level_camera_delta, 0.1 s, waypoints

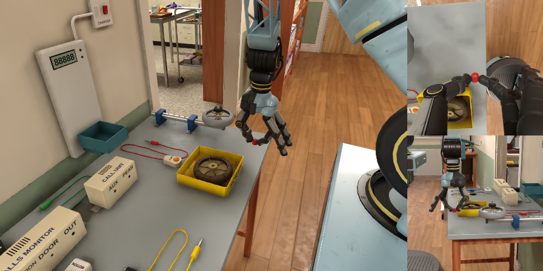R 167 489 757, 0 100 1, 87 1 -49, 14, tips 0 -20 175, 30 104 172, 0 17 177, -30 105 172. Camera 563, -1 53 85, 100 2 0

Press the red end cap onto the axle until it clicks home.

R499469501498500499486t500512495i500495503m500481492r500495503
